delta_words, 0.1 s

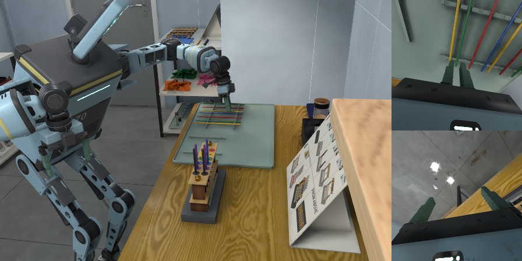R -401 571 965, 0 100 0, 71 0 70, 110. L 118 713 1652, 17 98 -7, 23 3 97, 15. Base. Camera 804, -2 45 90, 100 5 0

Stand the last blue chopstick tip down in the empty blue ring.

L right 11 down 20 away 48 tipaway 2 ccw 1 tipleft 5
